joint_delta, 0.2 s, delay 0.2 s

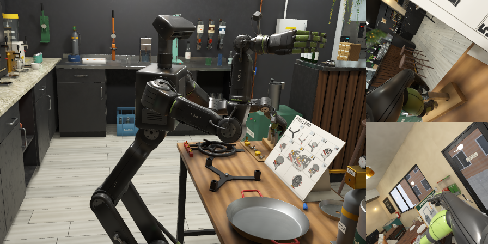R joints 72 18 -10 112 -7 -90 83, 570 -285 667, 96 24 -13, 27 -90 34, 96, tips 15 -12 123, 21 106 124, 4 106 125, -13 107 122, -28 104 102. L joints 36 42 -22 77 14 -73 20, 576 490 110, -8 35 -93, -95 -30 -3, 12, tips 15 -28 124, 15 -67 125, 6 -43 72, -10 -40 66, -21 -39 59. Torso joints 457. Base. Camera 361 -1528 734, -15 95 -28, 98 17 5

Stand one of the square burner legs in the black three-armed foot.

R500500500499500500500500 L498499499498501501500495t499499500i500506500m500500502r500500501l501500500 B500500500
